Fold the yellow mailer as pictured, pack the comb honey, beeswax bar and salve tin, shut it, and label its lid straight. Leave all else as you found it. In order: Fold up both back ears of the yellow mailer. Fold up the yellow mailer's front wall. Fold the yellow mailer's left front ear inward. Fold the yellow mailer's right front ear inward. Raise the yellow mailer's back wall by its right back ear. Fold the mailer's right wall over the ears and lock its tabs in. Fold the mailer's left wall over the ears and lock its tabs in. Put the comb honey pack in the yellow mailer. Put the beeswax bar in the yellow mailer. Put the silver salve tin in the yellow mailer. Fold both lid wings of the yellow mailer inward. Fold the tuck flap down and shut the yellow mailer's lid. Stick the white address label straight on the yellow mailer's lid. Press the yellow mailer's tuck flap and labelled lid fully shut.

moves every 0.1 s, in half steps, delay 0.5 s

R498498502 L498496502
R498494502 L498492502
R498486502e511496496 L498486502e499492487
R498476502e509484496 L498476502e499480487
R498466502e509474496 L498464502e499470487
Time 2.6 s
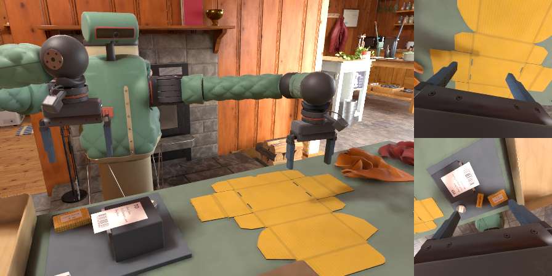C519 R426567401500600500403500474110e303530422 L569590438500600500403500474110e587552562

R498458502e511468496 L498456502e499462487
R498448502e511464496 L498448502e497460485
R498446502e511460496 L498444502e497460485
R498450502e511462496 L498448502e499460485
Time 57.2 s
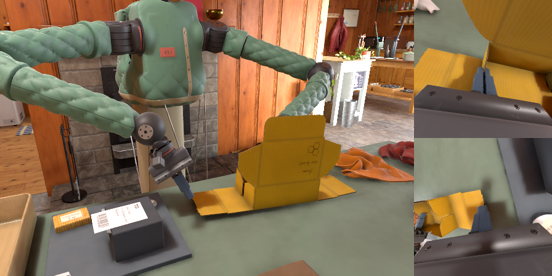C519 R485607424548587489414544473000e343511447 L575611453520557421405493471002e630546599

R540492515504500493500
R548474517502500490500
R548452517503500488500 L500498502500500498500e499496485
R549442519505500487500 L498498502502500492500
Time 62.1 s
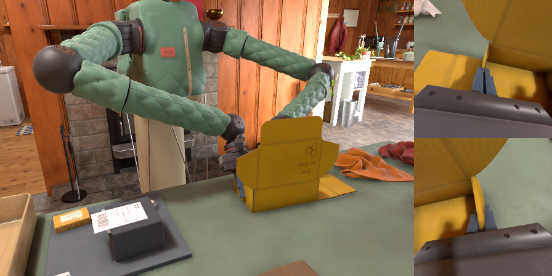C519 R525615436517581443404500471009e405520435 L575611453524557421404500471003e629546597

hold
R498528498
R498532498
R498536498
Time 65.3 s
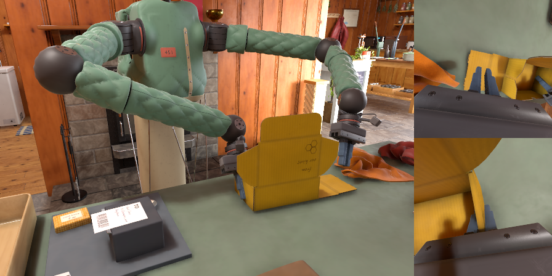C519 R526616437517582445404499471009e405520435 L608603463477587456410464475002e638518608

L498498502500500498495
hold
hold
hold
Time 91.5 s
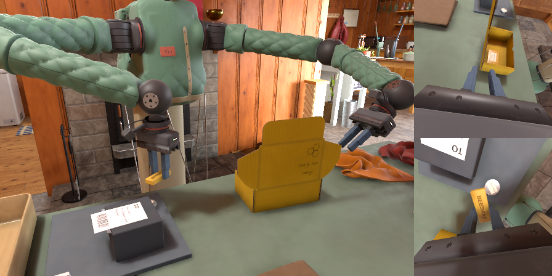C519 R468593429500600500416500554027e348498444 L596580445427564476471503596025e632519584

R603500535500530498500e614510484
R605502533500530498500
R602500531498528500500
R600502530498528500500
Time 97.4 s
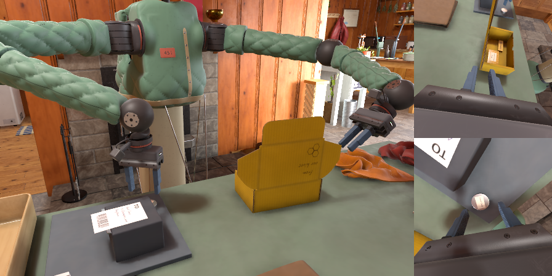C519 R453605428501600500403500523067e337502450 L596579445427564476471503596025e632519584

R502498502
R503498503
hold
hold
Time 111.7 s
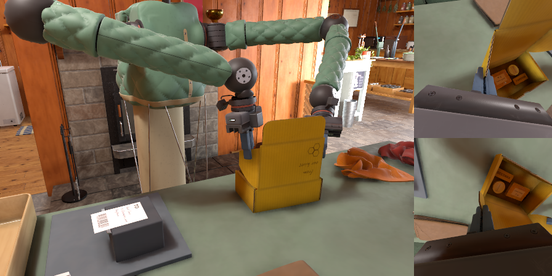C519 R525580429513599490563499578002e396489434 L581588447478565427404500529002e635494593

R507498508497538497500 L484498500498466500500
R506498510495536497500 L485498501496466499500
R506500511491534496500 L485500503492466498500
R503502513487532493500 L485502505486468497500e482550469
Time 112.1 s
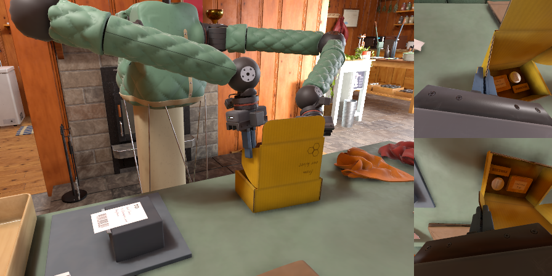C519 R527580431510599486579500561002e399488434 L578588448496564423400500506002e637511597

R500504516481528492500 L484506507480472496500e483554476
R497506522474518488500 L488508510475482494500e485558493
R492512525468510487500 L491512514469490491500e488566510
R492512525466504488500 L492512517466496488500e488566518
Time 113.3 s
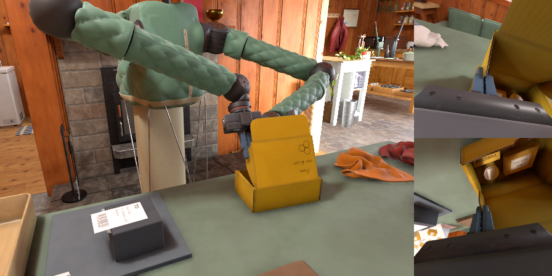C519 R527585441515581443598497522002e410487435 L573593452534524409407496464002e630545597

hold
R498496500500500498516
hold
hold
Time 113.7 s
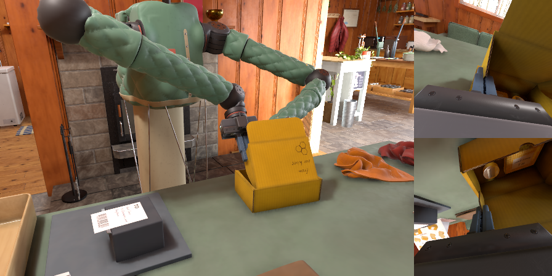C519 R526588443518572433597496522002e414490435 L572595454534511407406495465002e628553600

R498498502
R497494505
R492480519e504490501
R486466528500498500500e500480502
R473458531501490504500e481474502
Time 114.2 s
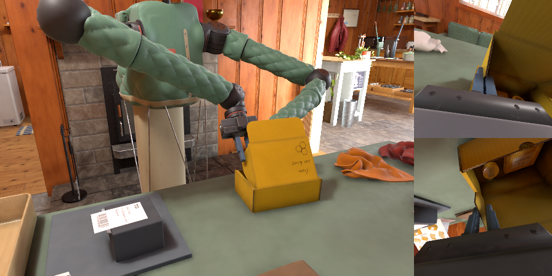C519 R526588443519572433597495522018e413490435 L572595454534511407406495465002e628553600

R460458522505482507500e456470503
R454466506510474510500e430468501
R454474494512470513500e422468501
R463474490511466515500e433466506
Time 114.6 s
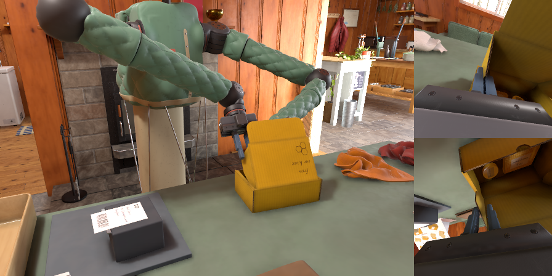C519 R526585445519572433597495522018e413489435 L572595454534511407406495465002e628553600

R480472489511466515500e451464510
R496466489511466515500
R506462489511466515500
R508462490511468515500
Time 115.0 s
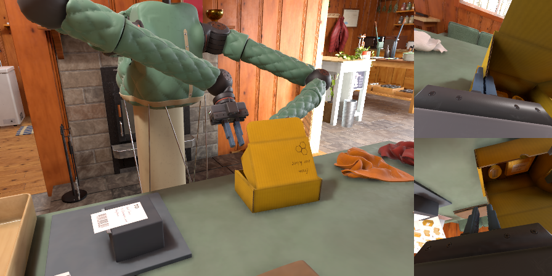C519 R518578448524576440593499536018e404481435 L572595454534511407406495465002e628553600

R506464489511468515500e492466508
R506464489511466515500e496468509
R508462490511466515500e498472508
R508464490510466512500e503480507
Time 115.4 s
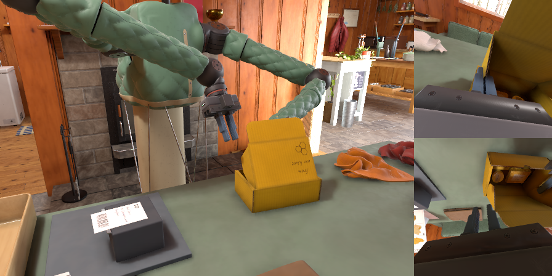C519 R515572446529583453581505558018e392473437 L572595454534511407406495465002e628553600

R510466490510466512503
R516472493511466515500
R523482497511466515509
R531492499511466515500
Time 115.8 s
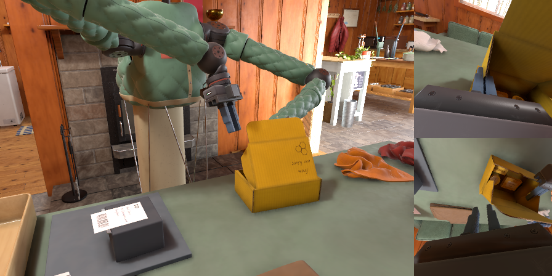C519 R517565443529590467564508576018e388464440 L572595454534511407406495465002e628553600

R537500500511466515507
R541506501511466515500
R543510501509466514507e572526491
R545512502509466514500
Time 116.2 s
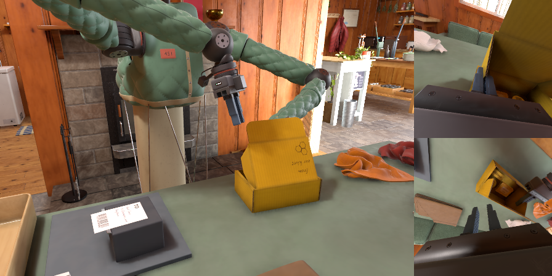C519 R520559442526594480543507590027e388460441 L572595454534511407406495465002e628553600

R545510502509466514507
R545510502512466513500
R543508501512466513507
R541508501509468514500
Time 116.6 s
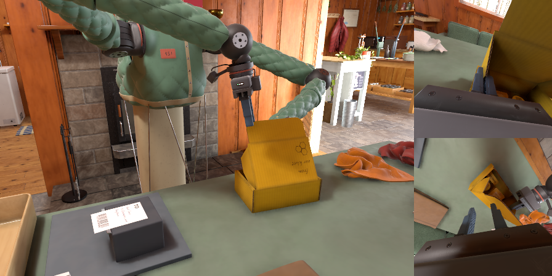C519 R528560441519598494519502598041e397462440 L572595454534512407406495465002e628553600

R538510504509468514505
R532512513508472512500
R520516523507480508500
R501522531503490503500e534522501
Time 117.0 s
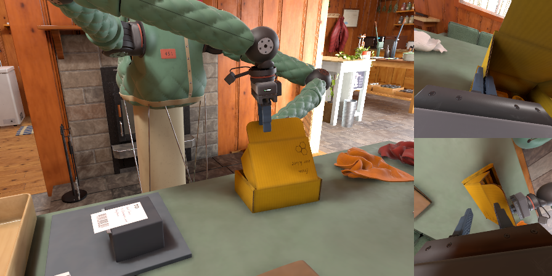C519 R538563441509599505494495600055e411467439 L572595454534511407406495465002e628553600

R488530536
R484536533
R487540530
R492542519
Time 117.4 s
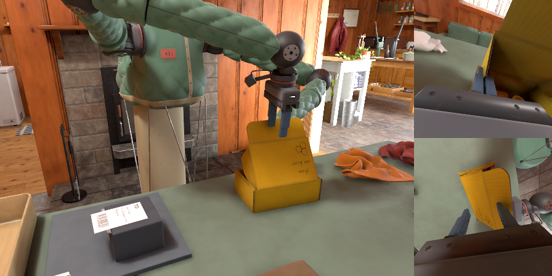C519 R546566442498599513474487596060e424473439 L572595454534511407406495465002e628553600

R496546507500498500500 L500496500502498500500
R499546494502498502500
R501546484505500503500
R501536484514500503500
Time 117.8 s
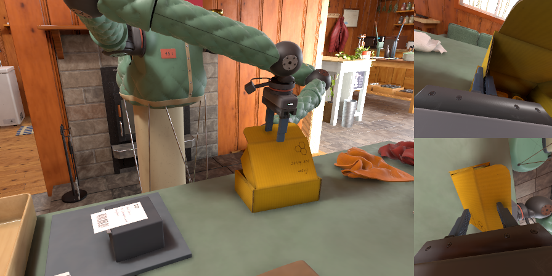C519 R545572449497599514472486595060e427475439 L572595454534510407406495465002e628553600

R500524490516500503500
R497512493510500502500
hold
hold
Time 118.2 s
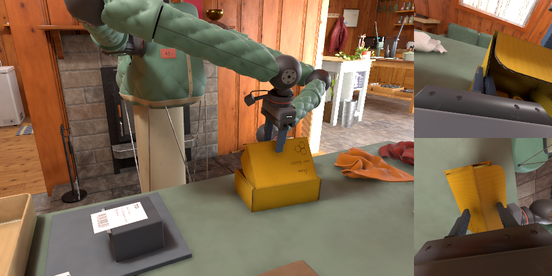C519 R546580449495599515471484594060e428480438 L572595454534510407406495465002e628553600

R496504499502502500500 L498496502500500500514
R498506500506504501500 L497496503
L492494519
R498502500502502500497 L484492537
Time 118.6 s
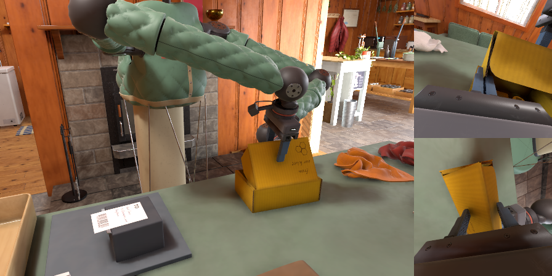C519 R546584447493597525471474592061e430487438 L572595454535511407407495465002e628553600

R498502500500500500509 L474492562e508500530
L471490578500502500500e510496539
Re514508503 L482486580504502501500e514486548
R496502501498502500500 L505484571512502503507e519470553
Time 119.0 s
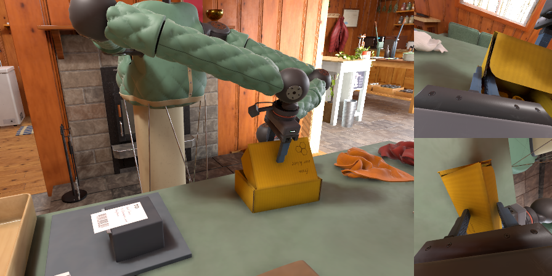C519 R546585447493596528473471592061e430489438 L572595454535511407407495465016e628553600

R495510505491502496500 L539478554521500507500e526446557
R494520509481502494500 L569476542529500508512e530424560
R494528511471502492500 L578474529533500509500
R493530513465500490500 L576474525537500510500
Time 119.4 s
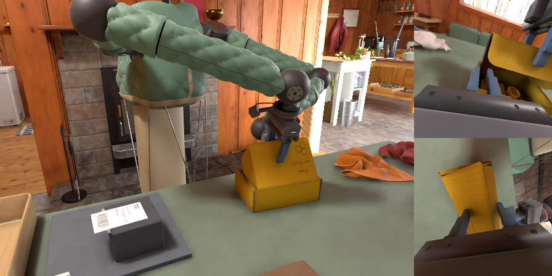C519 R546585447492596528473471592061e431489438 L568593468534511407406495465016e630552607

R493530513463500490500 L563482512537502510500
R491528512463502490500 L549486499536502512504
R491528512464502488500 L536490487536502512500e509438475
R493524513468500489500 L523492480535502510500
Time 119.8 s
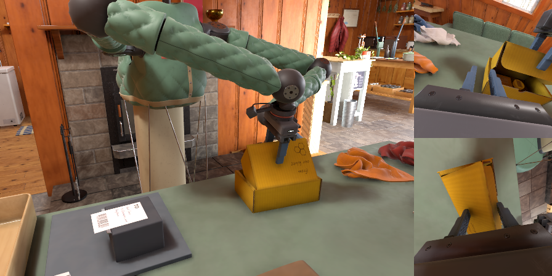C519 R546587448495598519473480594061e430486438 L578589478533528410406497465028e635542620

R494520511472500490500 L520492474537502510500
R494516509475500492500 L518494473536502512500
R494508507487500495500e523500507 L518492475534502512500
R496502507496500499519 L518494475536502512503
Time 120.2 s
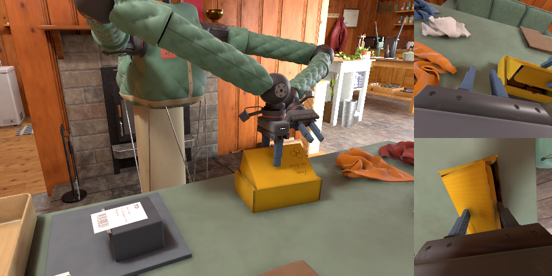C519 R545593451502600492473508596061e433479440 L591587480529552420406498465032e639527627

R493502513 L518492475536502512500e493458429
R492508519502500500532 L518492475537504510500
R491512525508500502500 L518490475535504510500
R490514526516500503500 L517492477534502512503
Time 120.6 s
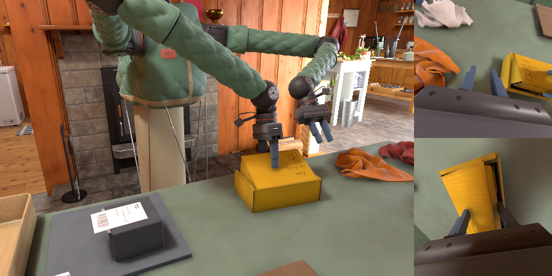C519 R545598453508596472473529592062e437474442 L595586474523573435406500467032e640516620

R491520521518500504500 L517490477536502512500
R493526513518500504500 L518492475537502510500
R494524507511500505500e504536493 L518490475535502510500e477488417
R495516503e513524499 L517488477534502512500
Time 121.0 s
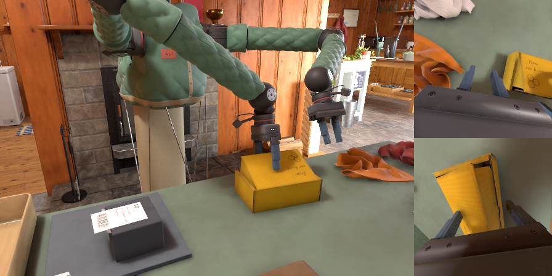C519 R544599455508596473473528592100e439473442 L600585469515588456405501469035e639507608

L514488481530502511500
R497512503 L511492486523502507503
R497512503506500501500 L506494491514502503500
L501496496
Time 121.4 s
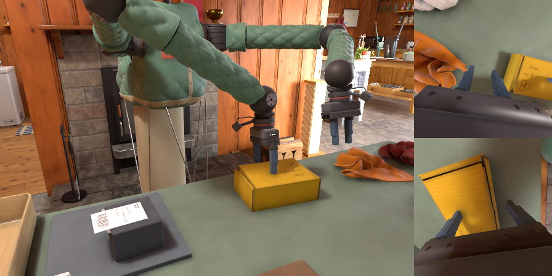C519 R543603459506598483473518595100e437478441 L604584464507598479404501471038e636503595

hold
hold
hold
hold
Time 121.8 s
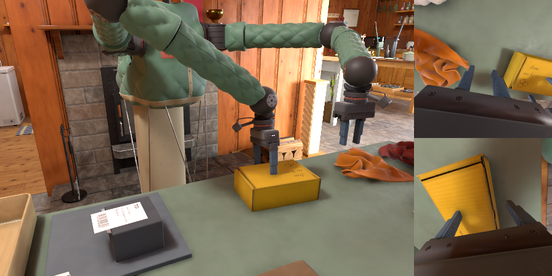C519 R543603459505598482473519594100e438478441 L607582460500600499404500472041e633501583

hold
hold
L498498500
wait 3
R495490503
R494468501
R487434495504496501500
R474414486502490498500e454462496
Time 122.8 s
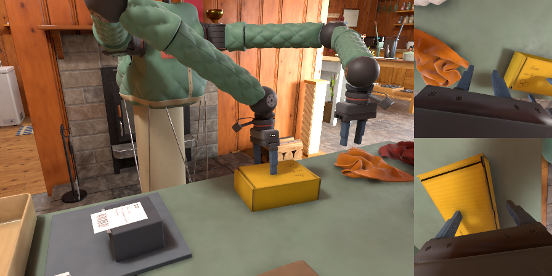C519 R543603459506598482473519594100e438478441 L607583459500600500404500473041e632501581

R449430470501480496500e430470491
R425464451499470494497e407492484
R413488440497464493500
R413494438497464493500
R413494440497464493500
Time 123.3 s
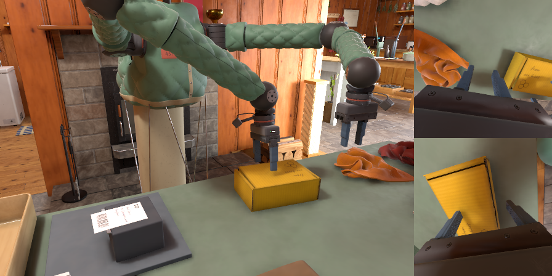C519 R542597458505599484472517594100e435475441 L608583459500600500404500473041e632501582

R413492440496464491497e370550488
R414492444496464491500e370554494
R412494442495464493500
R412492442497464493500
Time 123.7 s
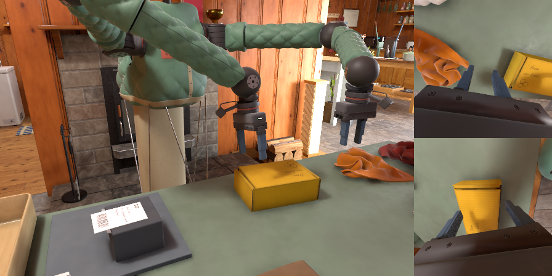C519 R529588449512598485454519587097e414469439 L607582459500600500404500473041e632501582

R414494442497464493496e389556512
R412496442497464493500e390562517
R410496441495464493500e399548523
R414494442495464493500e417532525
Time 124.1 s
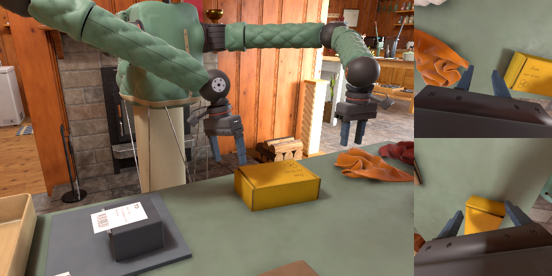C519 R511587437521597487435524572094e386475437 L608583459500600500404500473041e632501582

R412494442495464493496e425530526
R414494442497462493500e433528526
R414496444497462493500e443530524 L502498502
R416496445495464493500e452530522
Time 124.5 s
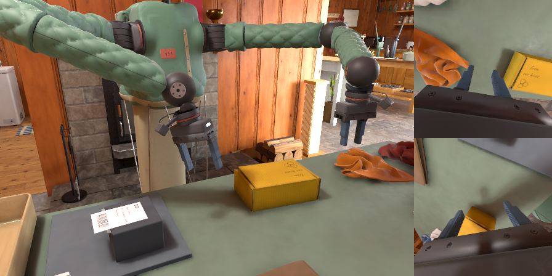C519 R493586424529595492419529552090e360484441 L607582459500600500404500473041e632501582

R412496442495464493496e454530523
R412496444495462493500e461530520
R414496446497462493500e472524516
R414496446497464493500e481520510 Le492506482
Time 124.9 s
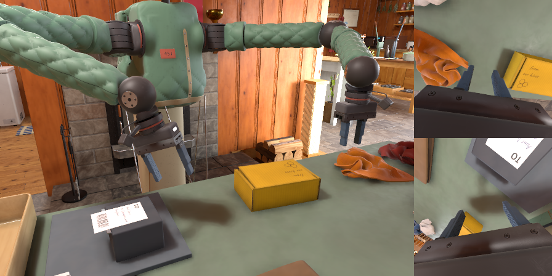C519 R474585412536593498411535528086e340489449 L607582459500600500404500473041e632501582

R416496445495464493496e489524506
R416492445495464493500e496518501
R415502449497464493500e502516498
R428512455497468493500
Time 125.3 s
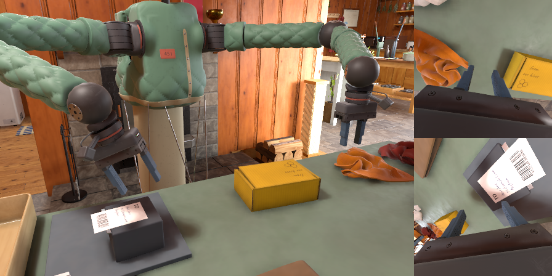C519 R456585400540591505409540503082e327495455 L607582459500600500404500473041e632501582

R450526467497474495497
R481538486497484497500
R503540503498494500500
R510524508
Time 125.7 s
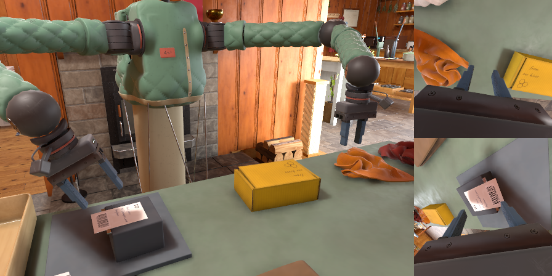C519 R438585388543589514413545478078e321498460 L607582459500600500404500473041e632500582

hold
hold
hold
hold
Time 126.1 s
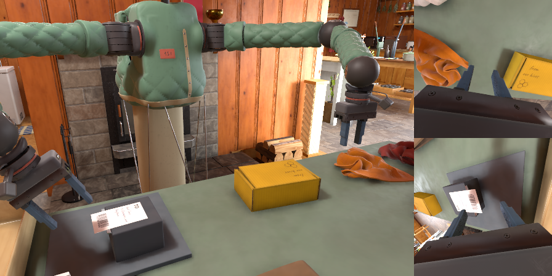C519 R426591380543588521421548461075e321502459 L607582459500600500404500473041e632501582

hold
R502496502
R503496503
hold
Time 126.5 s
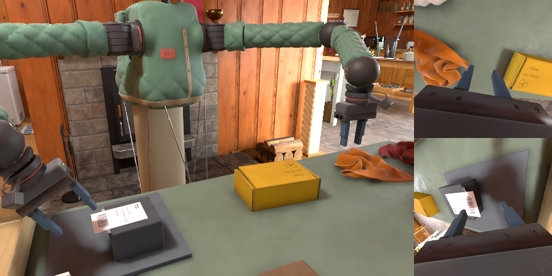C519 R428594381543588521421548461075e322503459 L607582459500600500404500473041e632501582

hold
hold
R512500511
R523506515500500502500
R534508522500498502500e532500476
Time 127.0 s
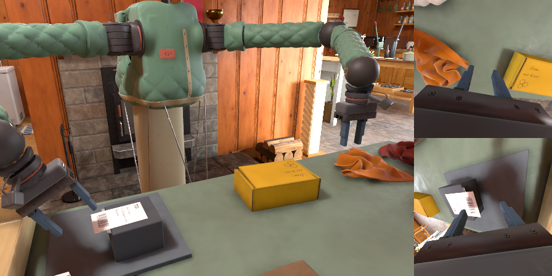C519 R428594381543588521421548461075e322503458 L607583459500600500404500473041e632501582

R538506523
R538500523
R533498519
R529496519
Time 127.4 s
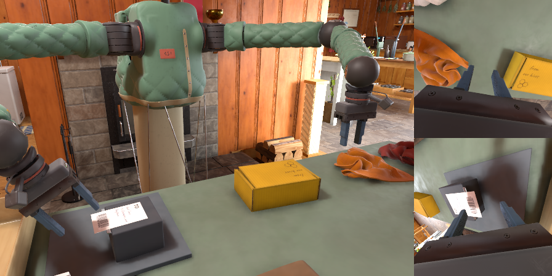C519 R430595382543588521421548461075e323503458 L607582459500600500404500473041e632501582

R525496516
R516496512
R505496505500500500460
R498492502500500500460
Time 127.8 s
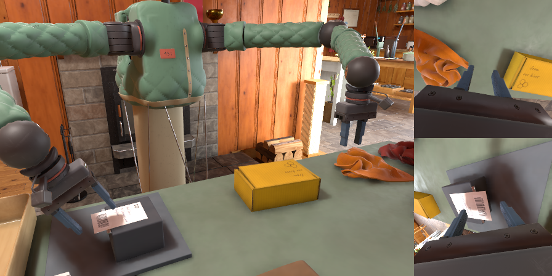C519 R437596386542588521421547460075e326503456 L607583459500600500404500473041e632500582

R496488499500500500460
R503484505500500500466
R500486502
R498488502
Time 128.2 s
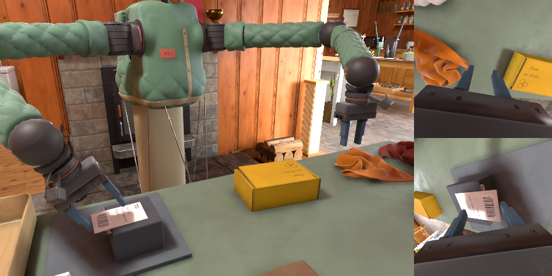C519 R441596388542588521421547461075e328503455 L607582459500600500404500473041e632500582

hold
hold
R500496502500500500485
hold
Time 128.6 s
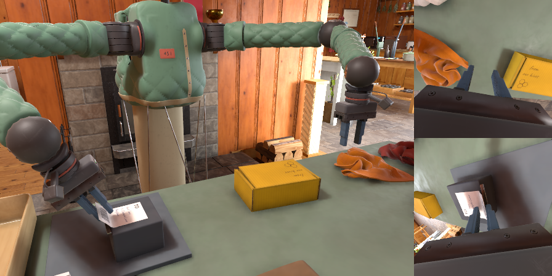C519 R441595388542588521421547461015e327503455 L607582459500600500404500473041e632500582

hold
hold
hold
hold
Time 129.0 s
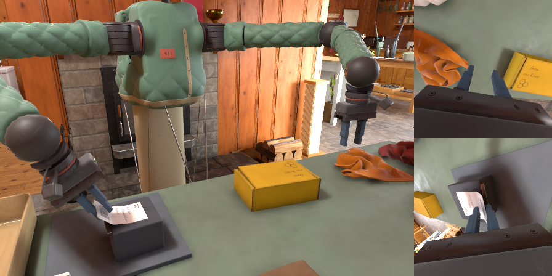C519 R440594388542588521421547461006e327502456 L607582459500600500404500473041e632500582

R498480500498500500500
R496460499e509488496 Le495508485
R492434498e505480497
R496418501e500478502
R515420514498510498500e502482498
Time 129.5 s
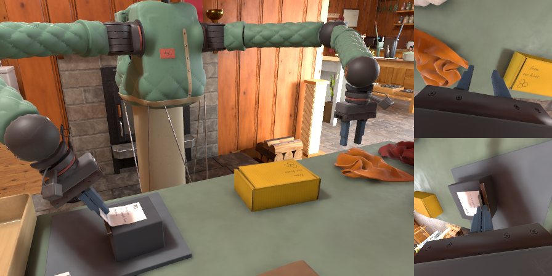C519 R440594388542588521421547461000e327502456 L607582459500600500404500473041e632500582

R541436527499520496500
R566458537497530493500
R576486545497536493500
R581496549497536493500e526494483
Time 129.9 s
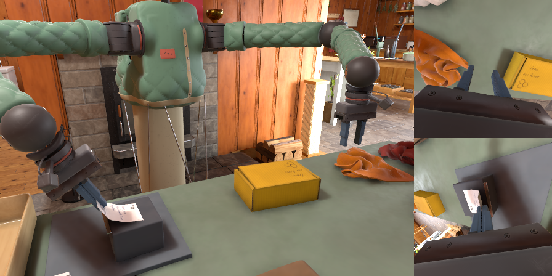C519 R439587387542588520421547460000e325500457 L607582459500600500404500473041e632500582

R580498546497536493500e529486482
R580496546497536493500e536488477
R583496549497538493500e547482471
R581498551497538493500e554480469
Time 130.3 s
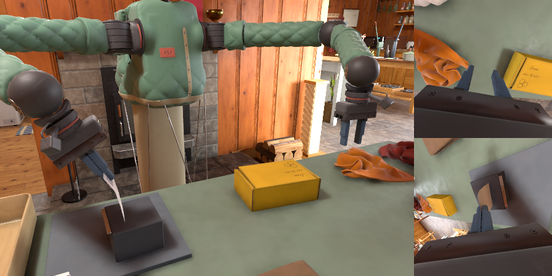C519 R447574391547587513418548470000e322496459 L607582459500600500404500473041e632500582

R580496548496536491500e556480469
R580496548496536491500
R578496548497538493500
R580498548497538493500
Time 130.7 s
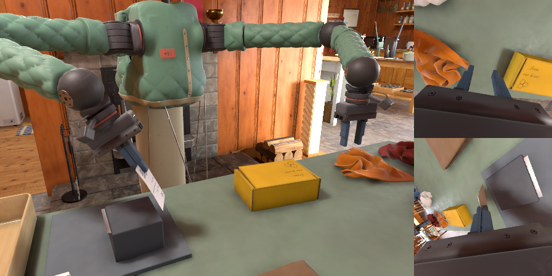C519 R464574400552585499415552492000e325494457 L607582459500600500404500473041e632500582

R580498548497538493500
R576498547497538493500
R576496547496538491500e594522461 L498496502
R576496547496536491500 L485494495504500501500
